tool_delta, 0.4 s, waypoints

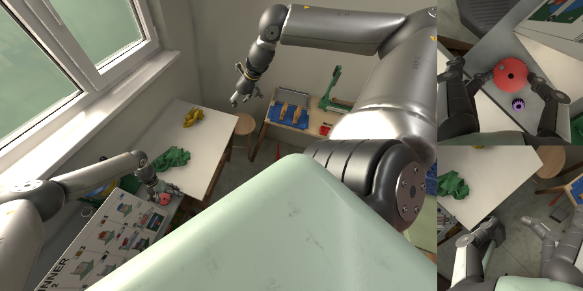R 98 440 521, -13 97 22, 85 0 53, 37, tips 0 -28 145, 23 102 129, 0 26 146, -23 102 129. L -293 813 193, 12 96 -26, -92 1 -40, 57, tips 0 40 145, 23 -82 143, 0 -35 146, -23 -81 144. Base. Camera 832, 0 84 55, 100 0 0

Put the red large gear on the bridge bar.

R500500500500500500499t500499500i500500500m500500500r500499500 L504501474500500500485t500486498i500504502m500519496r500503501 B500500500
